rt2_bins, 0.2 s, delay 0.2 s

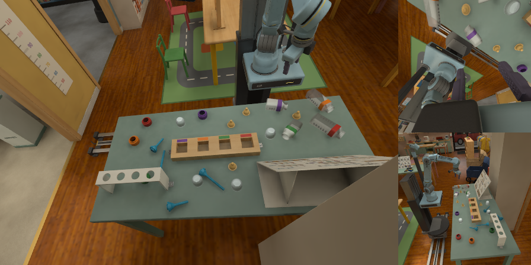R 449 -5 302, -15 9 -99, 68 -72 -16, 57. Base. Camera 1085 -319 806, -56 -10 -82, 1 99 -13

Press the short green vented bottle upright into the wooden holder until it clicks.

0 147 125 97 148 124 180 53 128 128 128
